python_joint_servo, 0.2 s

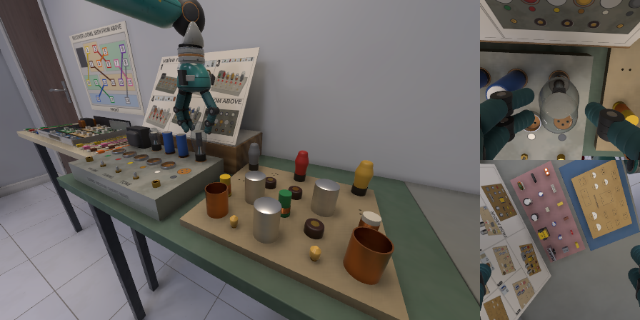R joints -27 111 70 116 -58 105 132, 297 -365 334, 0 1 -100, 0 100 1, 126, tips 0 -75 146, 12 74 147, -12 74 147. L joints 66 104 -62 103 -77 77 -54, 392 491 135, 0 -1 -100, 33 -94 0, 47, tips 0 32 145, 12 -32 146, -12 -32 146. Torso joints 467. Base. Head 49 23. Camera 169 70 236, 61 69 -39, 75 -66 0
right.servo_j([-0.465, 1.937, 1.219, 2.022, -1.014, 1.839, 2.304])
right.gripper.move(0.126)
right.move_thumb(0.000, -0.075, 0.146)
right.move_index(0.012, 0.074, 0.147)
right.move_middle(-0.012, 0.074, 0.147)
left.servo_j([1.144, 1.811, -1.087, 1.790, -1.348, 1.343, -0.945])
left.gripper.move(0.047)
left.move_thumb(0.000, 0.032, 0.145)
left.move_index(0.012, -0.032, 0.146)
left.move_middle(-0.012, -0.032, 0.146)
torso.move(0.467)
base.move(0.000, 0.000, 0.000)
head.move(0.849, 0.400)

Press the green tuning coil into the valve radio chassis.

right.servo_j([-0.466, 1.938, 1.218, 2.021, -1.015, 1.838, 2.304])
left.servo_j([1.188, 1.828, -1.043, 1.790, -1.320, 1.429, -0.930])
left.gripper.move(0.044)
left.move_thumb(0.000, 0.029, 0.145)
left.move_index(0.012, -0.028, 0.146)
left.move_middle(-0.012, -0.028, 0.146)
